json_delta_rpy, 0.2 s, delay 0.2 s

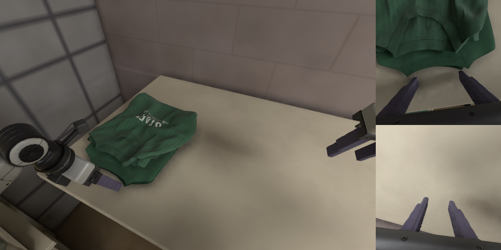R 423 -367 1002, 37 -7 -93, 18 98 0, 50. L 451 255 843, 30 -16 -94, -44 -90 1, 100. Base. Head 0 42. Camera 153 0 1331, 74 0 -67, 0 -100 0

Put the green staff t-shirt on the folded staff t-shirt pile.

{"left": {"position": {"x": 7.3, "y": -1.9, "z": 0.1}}}
